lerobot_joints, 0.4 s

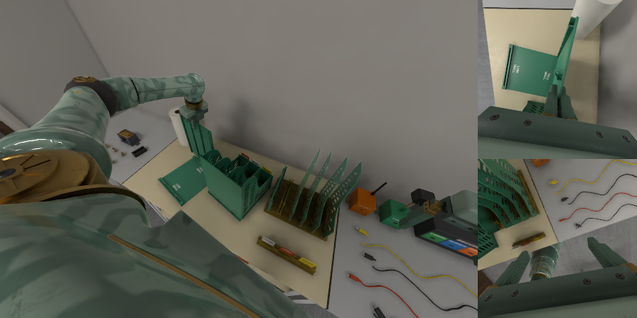R joints 93 53 -89 114 -125 111 -155, 407 -234 386, 0 0 -100, 0 -100 0, 110. L joints 82 68 -93 76 102 -94 123, 459 567 296, 3 26 -96, 99 -11 0, 3. Torso joints 504. Base. Head 36 48. Camera 88 47 740, 54 39 -74, 59 -81 0
{"right_j1.pos": 92.6, "right_j2.pos": 52.7, "right_j3.pos": -89.5, "right_j4.pos": 113.9, "right_j5.pos": -124.9, "right_j6.pos": 110.8, "right_j7.pos": -154.8, "right_grip.pos": 100, "left_j1.pos": 81.8, "left_j2.pos": 68.2, "left_j3.pos": -92.8, "left_j4.pos": 75.8, "left_j5.pos": 101.8, "left_j6.pos": -93.8, "left_j7.pos": 123.1, "left_grip.pos": 3, "t1.pos": 504.3, "forward.pos": 0.0, "left.pos": 0.0, "turn_left.pos": 0.0, "pan.pos": 36.0, "tilt.pos": 48.0}

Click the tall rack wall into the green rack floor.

{"right_j1.pos": 92.6, "right_j2.pos": 52.8, "right_j3.pos": -89.5, "right_j4.pos": 113.9, "right_j5.pos": -124.9, "right_j6.pos": 110.8, "right_j7.pos": -154.8, "right_grip.pos": 100, "left_j1.pos": 79.4, "left_j2.pos": 67.3, "left_j3.pos": -92.9, "left_j4.pos": 74.8, "left_j5.pos": 100.3, "left_j6.pos": -90.7, "left_j7.pos": 122.0, "left_grip.pos": 0, "t1.pos": 504.4, "forward.pos": 0.0, "left.pos": 0.0, "turn_left.pos": 0.0, "pan.pos": 36.0, "tilt.pos": 48.0}
